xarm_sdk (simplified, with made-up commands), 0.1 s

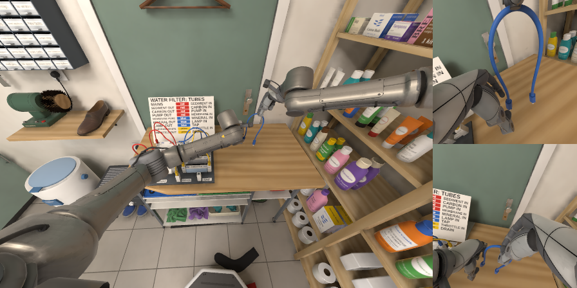R 736 -159 1173, 5 34 -94, 99 -16 -1, 0, tips 19 45 123, 19 59 125, 7 48 68, -12 47 60. L 746 -102 1008, 0 -30 -95, -100 9 -3, 20, tips 16 -25 122, 17 -76 124, 7 -47 80, -10 -44 72. Base. Head 3 43. Camera 140 3 1533, 72 5 -69, 6 -100 0
right.set_servo_cartesian([736.0, -159.1, 1172.9, -179.6, -20.1, 80.8])
right.set_gripper_position(0)
right.move_thumb(18.6, 44.9, 123.4)
right.move_index(19.2, 58.9, 124.5)
right.move_middle(6.8, 48.2, 68.2)
right.move_ring(-11.5, 46.9, 60.2)
left.set_servo_cartesian([746.4, -102.2, 1007.7, -178.0, -17.5, -95.9])
left.set_gripper_position(165)
left.move_thumb(15.5, -25.3, 122.3)
left.move_index(17.1, -76.3, 123.8)
left.move_middle(6.8, -46.9, 79.9)
left.move_ring(-10.3, -43.6, 71.8)
base.move(0.0, 0.0, 0.0)
head.move(3.5, 43.2)

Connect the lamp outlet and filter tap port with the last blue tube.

right.set_servo_cartesian([735.9, -158.7, 1173.1, -179.6, -20.1, 80.9])
right.move_thumb(22.6, 73.9, 105.4)
right.move_index(25.0, 32.5, 105.3)
right.move_middle(6.7, 48.3, 68.1)
right.move_ring(-11.6, 47.0, 60.2)
left.set_servo_cartesian([745.2, -109.7, 1007.3, -177.9, -17.5, -96.0])
left.set_gripper_position(166)
left.move_thumb(15.5, -24.8, 122.4)
left.move_index(17.0, -76.3, 123.9)
left.move_middle(6.8, -46.9, 80.0)
left.move_ring(-10.9, -43.5, 72.1)
base.move(0.1, 0.0, 0.0)
